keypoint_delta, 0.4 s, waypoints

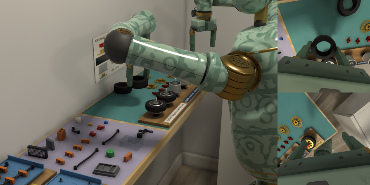R 274 428 1664, 0 100 0, 81 0 58, 110. L -10 460 1320, -8 99 9, 72 0 70, 71. Camera 558, -1 36 93, 100 1 0

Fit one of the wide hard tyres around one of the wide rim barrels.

R500500500 L629470546522499474500500537
